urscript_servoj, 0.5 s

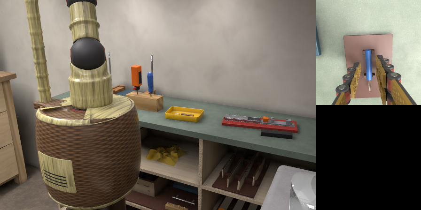R joints -45 30 37 73 0 40 -45, 483 452 867, 0 0 -100, -100 0 0, 30. Torso joints 261. Base. Camera -848 -811 1398, 81 48 -33, 50 -86 -2
servoj([-0.7862, 0.5234, 0.6396, 1.2716, -0.0042, 0.7007, -0.7825])
rq_move(198)
set_torso([0.261])
set_base([0.000, 0.000, 0.0000])

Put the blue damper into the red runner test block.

servoj([-0.7875, 0.5423, 0.6450, 1.2628, -0.0056, 0.6860, -0.7805])
rq_move(255)
